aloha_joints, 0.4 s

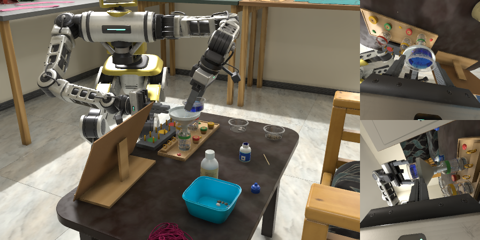R joints 54 3 -78 73 6 7 138, 485 234 141, 31 95 3, -1 4 -100, 1. L joints 101 50 -104 61 122 -92 -98, 517 325 179, -12 -38 -92, 95 -32 1, 72. Torso joints 32. Base. Camera 1608 360 586, -92 -7 -39, -7 100 -1
[1.766, 0.864, -1.807, 1.062, 2.126, -1.608, -1.708, 0.66, 0.937, 0.060, -1.369, 1.274, 0.100, 0.122, 2.416, 0.01, 0.032, 0.000, 0.000, 0.000]

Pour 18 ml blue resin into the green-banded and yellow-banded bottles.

[1.767, 0.865, -1.808, 1.064, 2.124, -1.607, -1.706, 0.62, 0.937, 0.060, -1.368, 1.274, 0.100, 0.122, 2.416, 0.00, 0.032, 0.000, 0.000, 0.001]
